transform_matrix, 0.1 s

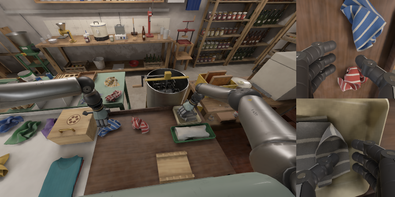R 601 -365 40, -5 32 -94, -15 93 33, 20, tips 0 -20 145, 23 18 147, 0 18 147, -23 18 147. L 507 232 186, -1 0 -100, 100 -1 -1, 32, tips 0 26 145, 23 -24 147, 0 -24 146, -23 -24 147. Base. Camera 136 -9 775, 68 -7 -73, -11 -99 0
right matrix: -0.988 -0.147 -0.048 0.601 -0.154 0.933 0.325 -0.365 -0.002 0.329 -0.944 0.040; gripper: 0.020; thumb: 0.000 -0.020 0.145; index: 0.023 0.018 0.147; middle: 0.000 0.018 0.147; ring: -0.023 0.018 0.147
left matrix: 0.006 1.000 -0.011 0.507 1.000 -0.006 0.002 0.232 0.002 -0.011 -1.000 0.186; gripper: 0.032; thumb: 0.000 0.026 0.145; index: 0.023 -0.024 0.147; middle: 0.000 -0.024 0.146; ring: -0.023 -0.024 0.147
base: 0.000 0.000 0.000

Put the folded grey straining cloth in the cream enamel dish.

right matrix: -0.989 -0.142 -0.047 0.600 -0.150 0.935 0.321 -0.357 -0.001 0.324 -0.946 0.046; thumb: 0.000 -0.020 0.146; middle: 0.000 0.019 0.147
left index: 0.023 -0.024 0.146
